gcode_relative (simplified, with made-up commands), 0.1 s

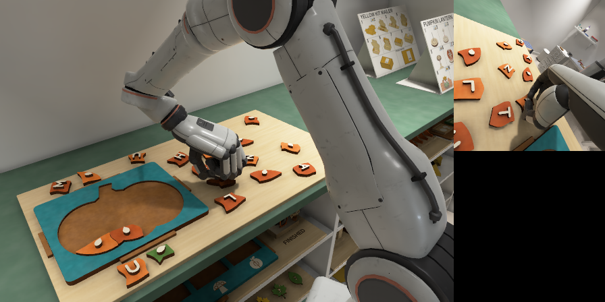R 472 -259 824, -9 -4 -100, -91 -41 10, 0, tips 24 52 155, 26 80 157, 9 61 105, -14 57 94, -30 56 84. Base. Camera 110 336 1313, 43 -75 -50, -87 -49 -3

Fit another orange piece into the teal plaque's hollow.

G91 G1 X0.3 Y-0.1 Z1.6
M100 (thumb) 0.4 1.0 -0.2
M100 (middle) 0.0 -0.5 -1.0
M100 (little) 0.0 0.0 -1.0
